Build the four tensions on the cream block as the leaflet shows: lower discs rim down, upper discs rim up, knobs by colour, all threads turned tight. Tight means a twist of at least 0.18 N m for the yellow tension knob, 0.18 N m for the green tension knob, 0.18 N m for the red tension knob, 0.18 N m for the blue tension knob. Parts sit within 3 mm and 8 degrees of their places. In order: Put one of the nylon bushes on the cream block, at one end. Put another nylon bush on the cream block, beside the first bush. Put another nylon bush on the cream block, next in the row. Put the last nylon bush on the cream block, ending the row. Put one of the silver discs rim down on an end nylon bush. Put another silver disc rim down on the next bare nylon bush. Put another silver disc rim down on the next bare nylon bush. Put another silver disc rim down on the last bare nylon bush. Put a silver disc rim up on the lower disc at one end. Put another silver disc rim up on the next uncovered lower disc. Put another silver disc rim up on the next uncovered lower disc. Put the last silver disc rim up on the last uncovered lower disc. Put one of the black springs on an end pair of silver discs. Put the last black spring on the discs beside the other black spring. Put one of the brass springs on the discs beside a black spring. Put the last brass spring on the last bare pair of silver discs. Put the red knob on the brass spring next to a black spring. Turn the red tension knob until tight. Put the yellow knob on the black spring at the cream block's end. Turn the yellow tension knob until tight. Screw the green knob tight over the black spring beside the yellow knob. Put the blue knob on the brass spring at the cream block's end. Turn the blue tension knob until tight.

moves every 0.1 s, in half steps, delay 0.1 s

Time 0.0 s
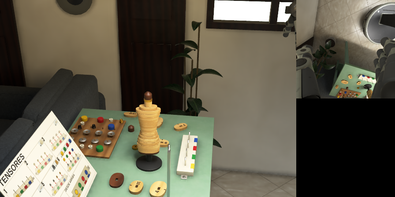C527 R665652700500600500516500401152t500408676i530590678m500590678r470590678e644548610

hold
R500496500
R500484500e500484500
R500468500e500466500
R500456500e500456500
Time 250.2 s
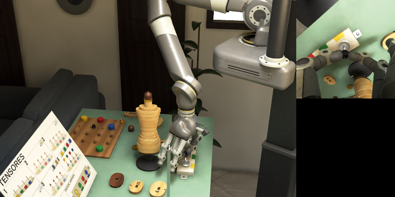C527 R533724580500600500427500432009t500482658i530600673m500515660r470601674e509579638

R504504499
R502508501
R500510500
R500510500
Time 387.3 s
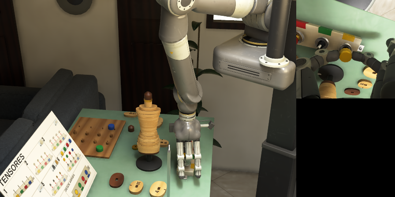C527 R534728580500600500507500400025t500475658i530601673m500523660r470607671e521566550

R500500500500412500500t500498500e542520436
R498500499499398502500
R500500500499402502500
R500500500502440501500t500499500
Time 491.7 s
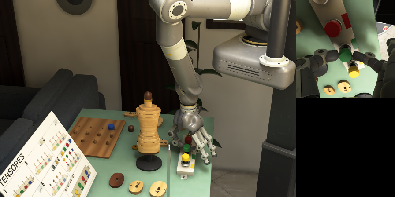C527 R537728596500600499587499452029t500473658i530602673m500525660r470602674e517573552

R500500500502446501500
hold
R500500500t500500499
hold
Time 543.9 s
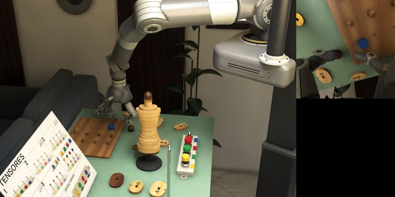C527 R467727651500600500416500554036t500469658i530623659m500529660r470625657e503591586

R453510519502452501500
R461512514501462503500
R473514511499474502500
R487514508500486500500
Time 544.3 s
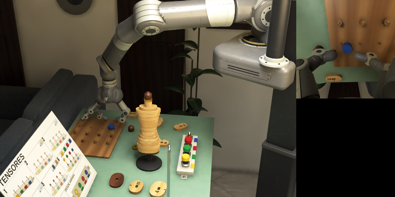C527 R457729654500600500403500523036t500469658i530623659m500529660r470625657e502595593

R495508502500494500500
hold
hold
hold
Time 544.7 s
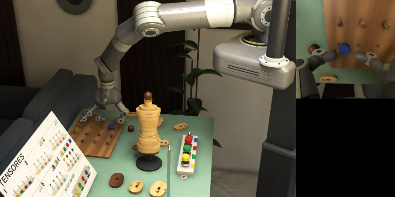C527 R456731655500600500402501518036t500469658i530623659m500529660r470625657e501597596

R502514501
R504530501501500503500
R504536501e501530504
R501532503e502528505
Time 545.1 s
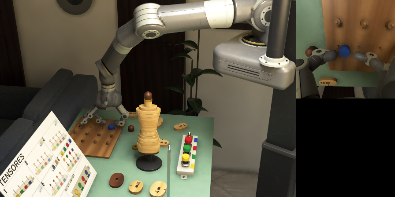C527 R456735655500600500402500518036t500469658i530623659m500529660r470625657e502599597

R500520500e501518504
Re499506502
hold
hold
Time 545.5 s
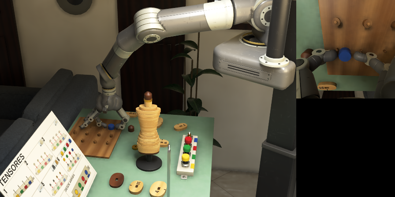C527 R457739655499600500402499518036t500469658i530623659m500528660r470625657e502603597

Rt500505500i500502498m500496501
hold
Rt500505500m500495501
Rt500504500m500495500
Rt500499499m500494499
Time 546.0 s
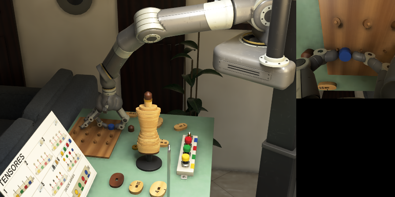C527 R457739655499600500402499518029t500472658i530622659m500525661r470625657e502603597

Rt500499499m500498499
Rt500501498i500501499m500496498r500496503
Rt500504498i500496503m500496497r500493506
Ri500492506r500493506
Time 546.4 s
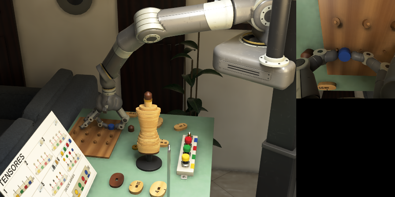C527 R456739655499600500402499518027t500471658i530622660m500522660r470624657e502603597

Rt500505499i500492506m500496499r500492506
Ri500494505m500496499r500492506
Ri500495504r500492506
Rm500495498r500492505
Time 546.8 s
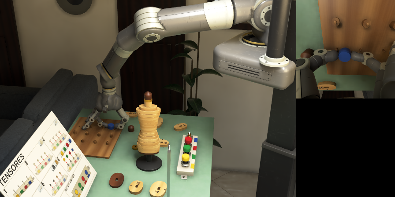C527 R456738655498600500402498518025t500472658i530613666m500521660r470615665e502603597

Ri500495503r500492505
R503494499
R503486499i500496503r500492505
R503474499m500494498r500492505
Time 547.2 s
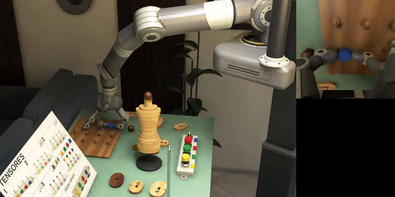C527 R456738655498600500402498518025t500473658i530609670m500521660r470609669e502602597

R504462501499502497500m500495499r500492505
R511458498499508497500t500503499i500504497m500497500r500495502
R526462492501516498500i500506496r500502499e499466472
R537470486500526500500t500502499i500507495r500506496
